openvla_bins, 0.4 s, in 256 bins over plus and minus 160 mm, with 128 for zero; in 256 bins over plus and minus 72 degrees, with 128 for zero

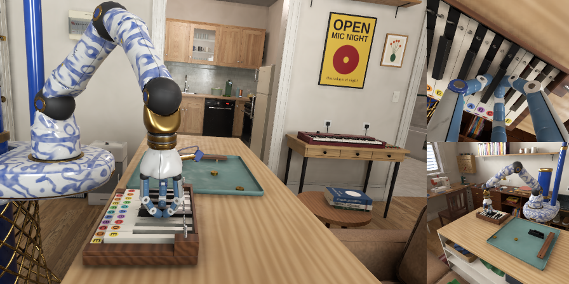R -115 151 617, -6 96 28, 8 29 -95, 10, tips 0 -19 148, 11 6 145, -5 6 147. Base. Camera 1209, 8 -97 -22

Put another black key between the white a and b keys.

128 128 128 128 128 128 30 128 123 128 131 129 128 125 130 127 128 128 128
